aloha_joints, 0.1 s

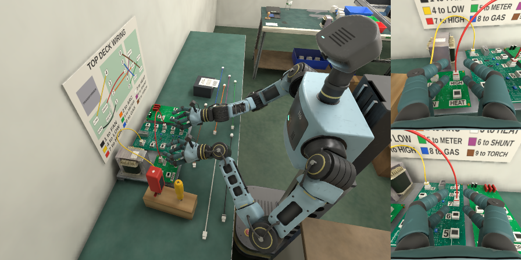R joints 29 22 -47 111 -21 -66 143, 604 -82 120, 96 3 -29, 4 -100 4, 26, tips 18 -21 131, 19 21 131, -19 21 131, -19 -21 131. L joints 25 30 -46 119 -17 -65 145, 582 113 118, 96 -4 -29, -6 -100 -5, 26, tips 19 21 131, 19 -21 131, -19 -21 131, -19 21 131. Torso joints 663. Base. Camera 379 620 822, 12 -67 -73, -98 -18 0
[0.445, 0.530, -0.803, 2.073, -0.304, -1.140, 2.524, 0.23, 0.019, 0.021, 0.131, 0.019, -0.021, 0.131, -0.019, -0.021, 0.131, -0.019, 0.021, 0.131, 0.501, 0.380, -0.822, 1.937, -0.359, -1.145, 2.503, 0.23, 0.018, -0.021, 0.131, 0.019, 0.021, 0.131, -0.019, 0.021, 0.131, -0.019, -0.021, 0.131, 0.663, 0.000, 0.000, 0.000]

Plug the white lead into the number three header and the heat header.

[0.457, 0.675, -0.788, 2.250, -0.067, -1.206, 2.368, 0.23, 0.019, 0.021, 0.131, 0.019, -0.021, 0.131, -0.019, -0.021, 0.131, -0.019, 0.020, 0.131, 0.493, 0.484, -0.830, 2.174, -0.151, -1.302, 2.313, 0.23, 0.018, -0.021, 0.131, 0.019, 0.020, 0.131, -0.019, 0.021, 0.131, -0.019, -0.021, 0.132, 0.663, 0.000, 0.000, 0.000]
